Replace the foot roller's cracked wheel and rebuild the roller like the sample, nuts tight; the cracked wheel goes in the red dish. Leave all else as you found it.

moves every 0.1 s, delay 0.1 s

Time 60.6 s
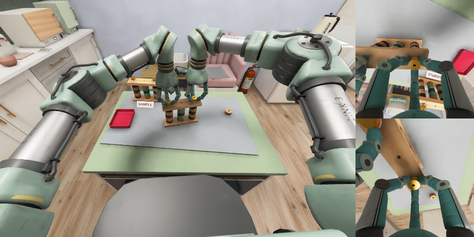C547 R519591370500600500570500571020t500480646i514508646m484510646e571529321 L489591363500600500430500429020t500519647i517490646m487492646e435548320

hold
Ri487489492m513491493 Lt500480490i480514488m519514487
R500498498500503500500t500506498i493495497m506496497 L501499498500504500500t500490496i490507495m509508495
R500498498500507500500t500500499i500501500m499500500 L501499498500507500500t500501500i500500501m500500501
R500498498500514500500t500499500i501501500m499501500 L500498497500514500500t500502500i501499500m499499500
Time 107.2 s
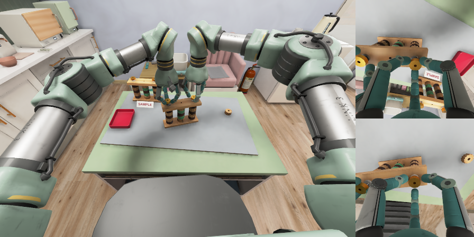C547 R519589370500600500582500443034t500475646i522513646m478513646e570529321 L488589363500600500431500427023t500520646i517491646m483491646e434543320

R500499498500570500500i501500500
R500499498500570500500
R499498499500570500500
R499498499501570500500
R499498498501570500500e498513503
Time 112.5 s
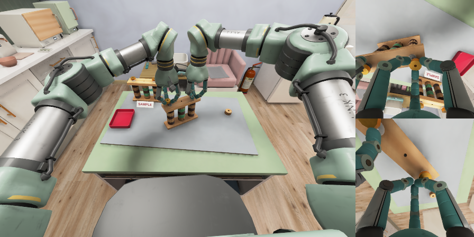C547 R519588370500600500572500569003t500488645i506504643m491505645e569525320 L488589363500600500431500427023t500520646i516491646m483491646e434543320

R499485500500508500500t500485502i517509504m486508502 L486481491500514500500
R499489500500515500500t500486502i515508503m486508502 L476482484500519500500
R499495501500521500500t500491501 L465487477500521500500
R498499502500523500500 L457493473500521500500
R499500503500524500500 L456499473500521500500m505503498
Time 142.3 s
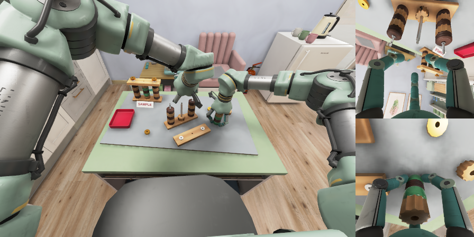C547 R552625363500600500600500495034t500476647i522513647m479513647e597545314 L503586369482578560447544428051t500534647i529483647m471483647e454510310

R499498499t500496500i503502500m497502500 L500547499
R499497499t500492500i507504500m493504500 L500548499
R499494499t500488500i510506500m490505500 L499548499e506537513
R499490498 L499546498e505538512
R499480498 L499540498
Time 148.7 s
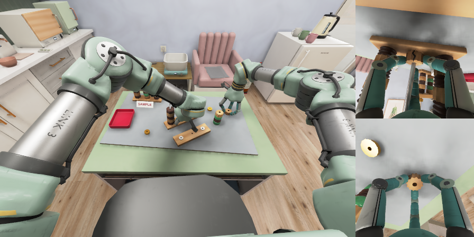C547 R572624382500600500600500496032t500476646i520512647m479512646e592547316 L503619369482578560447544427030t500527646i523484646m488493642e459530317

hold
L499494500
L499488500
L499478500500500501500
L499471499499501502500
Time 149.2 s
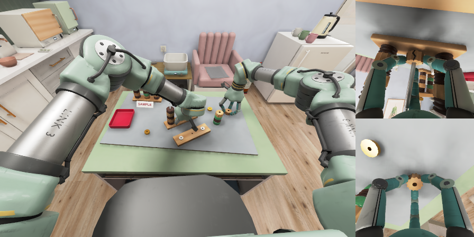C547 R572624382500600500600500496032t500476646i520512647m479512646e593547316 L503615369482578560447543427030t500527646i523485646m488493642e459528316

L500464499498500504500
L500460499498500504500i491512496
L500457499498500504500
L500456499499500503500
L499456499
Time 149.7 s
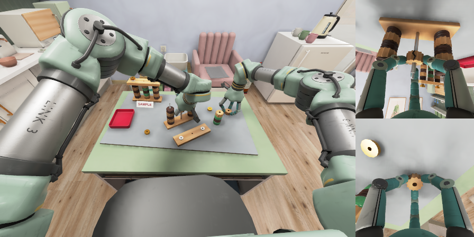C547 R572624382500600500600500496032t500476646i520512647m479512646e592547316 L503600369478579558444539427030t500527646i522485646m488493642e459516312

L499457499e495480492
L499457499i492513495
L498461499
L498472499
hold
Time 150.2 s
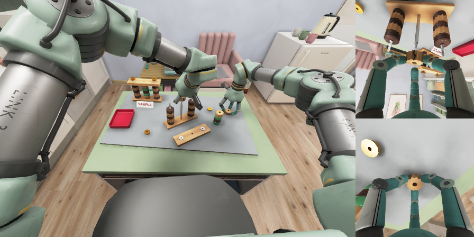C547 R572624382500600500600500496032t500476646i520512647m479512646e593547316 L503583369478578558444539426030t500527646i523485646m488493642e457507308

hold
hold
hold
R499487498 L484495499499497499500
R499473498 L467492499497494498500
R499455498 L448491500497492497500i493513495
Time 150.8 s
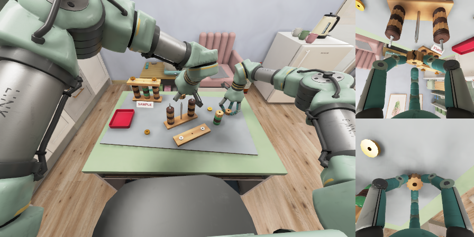C547 R572623382500600500600500496032t500476646i520512647m479512646e593546316 L501582369477579557445538425030t500527646i523485646m488493642e454506308

R498444498 L439494500497492497500
R498436498 L435497500497492498500
R496434497 L434498501497491498500
R489436495 L435498501496491498500
R478441493 L435499501496491498500
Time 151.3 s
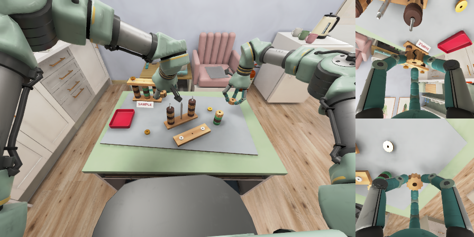C547 R571596382500600500600500496032t500476646i520512647m479512646e593531314 L473580370473583549458536417030t500527646i524486646m488493642e434503306

R463453491i488491495 L435499501496491498500
R450467488 L435499501497491498500
R441482486 L435499501497491498500
R437491485 L435499501497491498500
R436497485 L436502500497491498500
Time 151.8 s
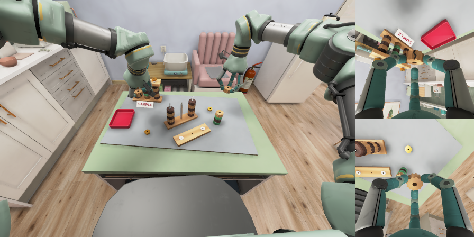C547 R554583379500600500600500496032t500476646i521512647m479512646e585522315 L448581371470586542469533411030t500527646i524486646m488493642e415504302

R435499485 L438507500496490497500
R436500485 L444521500496490497500
R436499484 L453534501496489497500
R436500485 L469549500496489498500
R437501485 L483556501496490498500
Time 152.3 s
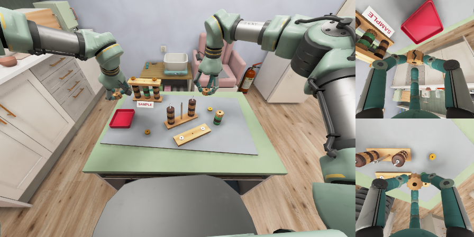C547 R527583373500600500600500496032t500476646i521511647m479512646e571521319 L425589372469589532484529406030t500527646i524486646m488493642e403511301

R441507486 L494557499497492498500
R449512487 L498550500498493498500e500541517
R465517491 L501533499e499531511
R481517494 L501516498e499521507
R494512497
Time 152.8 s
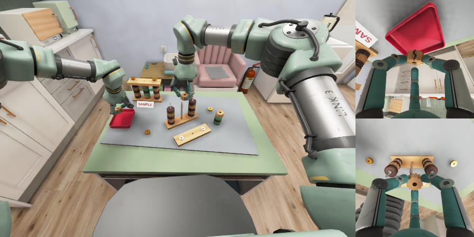C547 R505587368500600500600500496032t500476646i521511647m479512646e558524322 L422610372468591525495525403030t500527646i524486646m488493642e402524306

hold
hold
hold
hold
Ri487493494m511493495
hold
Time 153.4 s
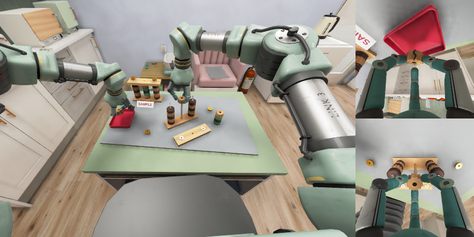C547 R504590368500600500600500496032t500476646i521511647m479512646e558526322 L422610372468591525495525403030t500527646i524486646m488493642e402525306

R502499499 L502498499
R503499498 L503498499
hold
hold
hold
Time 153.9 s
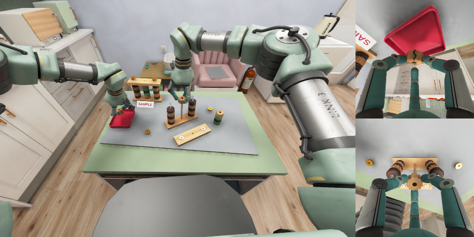C547 R505590368500600500600500496032t500476646i520512647m478512646e559526322 L422610372468591525495525403030t500527646i524486646m488493642e402525306

hold
R501500499
R500501500
R500503500
R500505500
R501506499
R501506499i488491494
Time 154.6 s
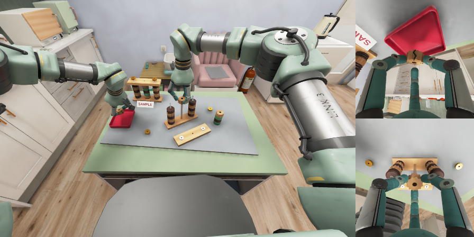C547 R504592368500600500600500496032t500476646i520512647m478512646e558527323 L422610372468591525495525403030t500527646i524486646m488493642e402525306

R501505498
R501505498
R501505498
R501506499 Lt499489496i492512496
R501505499
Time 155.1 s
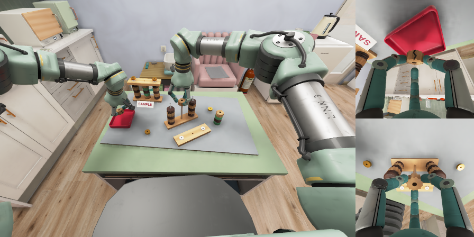C547 R505594368500600500600500496032t500476646i521511647m479512646e559528323 L422610372468591525495525403030t500527646i524486646m488493642e402525306

hold
hold
hold
R501511499 L500508501
R501524499 L500517502
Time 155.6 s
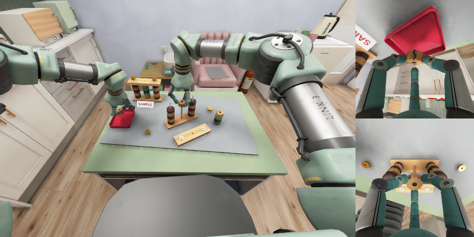C547 R505596369500600500600500496032t500476646i521511647m479512646e559529323 L422610372468591526495525403030t500527646i524486647m488493642e402525306

R501536499 L500524502
R501539499 L500523501
R501538499 L501518500500500500500
R501536498 L501514499
R501531499
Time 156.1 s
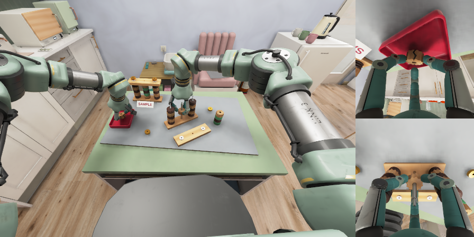C547 R505612368500600500600500496032t500476646i521511647m479512646e559539325 L422620373468591525495525403030t500527646i524486647m488493642e403531308

R501523498
R500513499
hold
hold
hold
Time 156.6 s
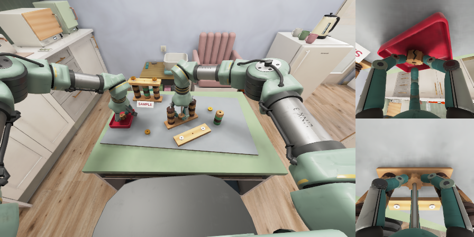C547 R505619369500600500600500496032t500476646i521511647m479512646e558543325 L422621373468591525495525403030t500527646i524486647m488493642e403532309

R501499499t500507498i491494496m508495497 L500500498t500492497i493508497
Rt500502499i497498499m503498499 Lt500497499i498503499
Rt500499500i501500500m499500500 Lt500501500i501500500m499500500
Rt500498500i502501500m498501500 L501498499t500502500i502499500m498499500
R501497499t500497500i503502500m497502500 L501497499t500504500i503499500m497498500
R501496499t500496500i504502500m497502500 L501494499t500504500i504498500m496497501
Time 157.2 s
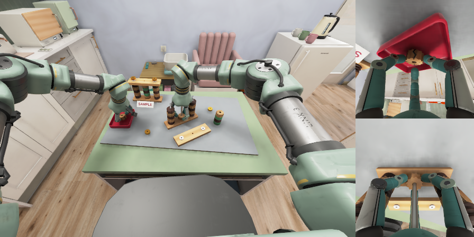C547 R505619369500600500600500496037t500473647i523513647m476513647e559543325 L422621373468591525495525403035t500530647i526484647m486492642e403532309

R501492498t500492500i508505500m493505500 L501481499500498499500t500512500i510495500m483490503
R501487498m494504500 L501467499500495499500t500519500i516491500m475486504
R500472498 L502457499501489497500t500518500i515491499m475486503
R501456498 L503457498501483495500m482490502
R501441498 L506461496501479494500
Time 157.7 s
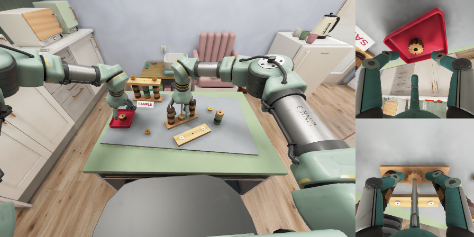C547 R504611368500600500600500496054t500465647i530517647m470517647e559538325 L422609372468592523506526403081t500550647i543475647m460477646e403525307

R502435498 L508465493501478494500t500501500i502499500
R508435498 L512470490501478494500m498499500
R517442497 L515474488501478494500
R536458495 L520479486501478493500
R553475493 L524483484501478494500
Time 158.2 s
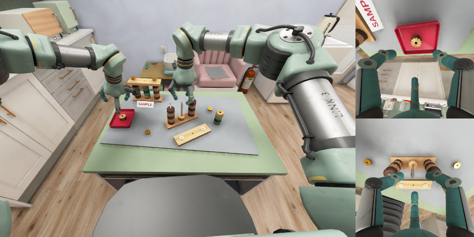C547 R509586368500600500600500496054t500465647i530517647m469517647e563523321 L427597369471595514539525411086t500551647i545474646m456475647e405519305

R565490492 L527488481501478494500
R569496491 L531492478501478494500
R568500491 L532495476501478493500
R566504491 L534497474501478493500
R561516492 L533498474500478493500
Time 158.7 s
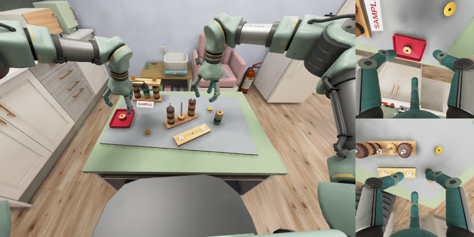C547 R539585364500600500600500496054t500465647i531518647m469518647e586521314 L441594359478597506570520431086t500551647i545474646m456475647e407517305

R554529493 L534499474500478494500
R538542495 L534499474500478493500
R523545497 L534499474501478493500
R509534498 L533499474501478493500
L532499474501478493500
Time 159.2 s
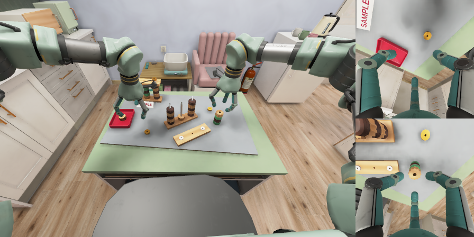C547 R552601363500600500600500496054t500465647i531518647m469518647e598529310 L456594348486599501589513457086t500551647i545474646m456475647e408518306

L533499473501478493500
L533498473501477493500
L534499474501477494500
L534499474501477494500
L533499475501478494500
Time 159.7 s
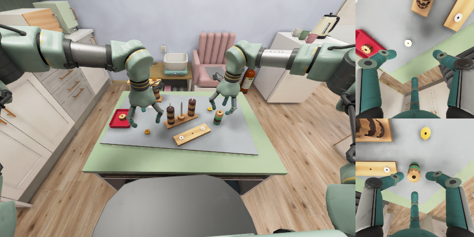C547 R552601363500600500600500496054t500465647i531518647m469518647e599530311 L470594337495600500599505489086t500551647i545474646m456475647e410520308

L531499476501480494500
L521499483500486495500
L511499490
hold
hold
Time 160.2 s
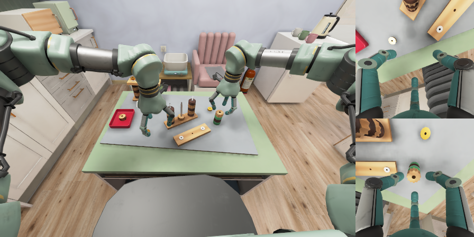C547 R552601363500600500600500496054t500465647i531518647m469518647e598530311 L478594332500600500600500505086t500551647i545474646m456475647e412522310

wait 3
R498499498 L498499499
hold
hold
R499498499
L499499499
hold
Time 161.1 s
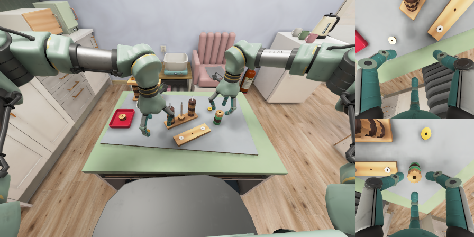C547 R552601363500600500600500496054t500465647i530518647m469517647e598530311 L477594332500600500600500504086t500551647i545474646m456475647e411522310

R500501499t500502500i498499500m502499500
R499516499t500504499i495497498m504498499
R499533499t500502500i498499500m502499500
R499548499t500504499i495497499m505497499
R500552499t500499500i501501500m500500501
R500547499i501501500
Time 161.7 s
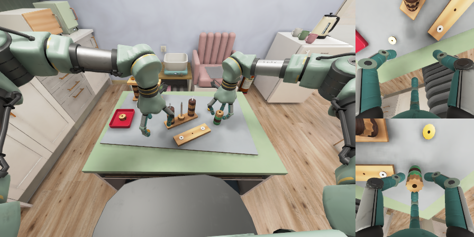C547 R552615363500600500600500496045t500469646i526515646m473515646e598538313 L477594332500600500600500504086t500551647i545474646m456475647e411522310

R500538499
R499523498
hold
hold
hold
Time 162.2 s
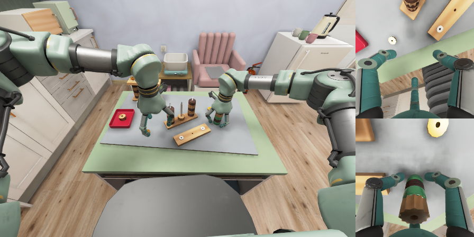C547 R552625363500600500600500496049t500467646i528516646m472516647e598544314 L477594332500600500600500504086t500551647i545474646m456475647e411522310

Rt500503500i497498500m505497499
Rt500504500i496498500
hold
Rt500504500i496498500m504498500
Rt500504500i496498500m504498500
Ri496498500
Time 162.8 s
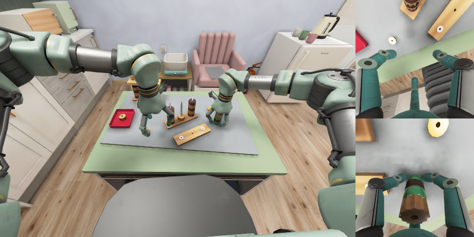C547 R552625363500600500600500496037t500473646i523514646m478513646e598544314 L477594332500600500600500504086t500551647i545474646m456475647e411522310

Rt500504500i496498500m504498500
Rt500504500i501500500m499500500
Rt500502499i496497498m504498498
Rt500507497i490494495m511494495
Rt500511495i483490492m517490492
Rt500512495
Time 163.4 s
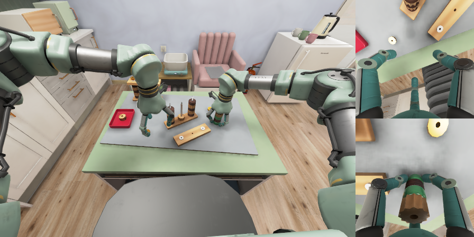C547 R552625363500600500600500496032t500475646i521512646m480511646e598544314 L477594332500600500600500504086t500551647i545474646m456475647e411522310

R500497499
R499487499t500507497i489494496m510495496
R499474499
R499456499
R500444499
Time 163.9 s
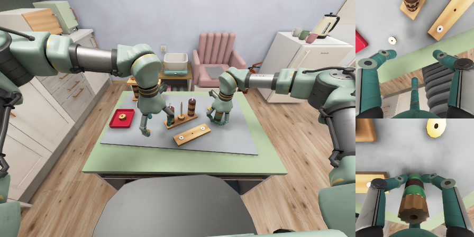C547 R552621363500600500600500496032t500475646i521512646m480511646e598540313 L477594332500600500600500504086t500551647i545474646m456475647e411522310

R499435499t500509497i488493495m512494495
R496434499t500510496i486492493m514493493
R488436499t500512496i484491493m515492493
R477441500
R461453502
